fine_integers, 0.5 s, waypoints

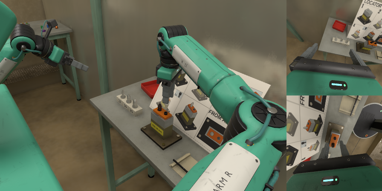R 594 138 1039, -1 -1 -100, -91 -41 1, 36. L 417 469 1100, 78 1 -62, 3 -100 2, 110. Base. Camera 125 -299 1442, 53 66 -53, 78 -63 0
59391,13835,103888,26301,-17041,-24,3610,41735,46895,110019,28212,555,13636,11000,0,0,0

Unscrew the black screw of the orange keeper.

59347,13836,102085,26238,-17209,-17,3510,41746,46764,110109,28226,530,13662,11000,9,-8,6
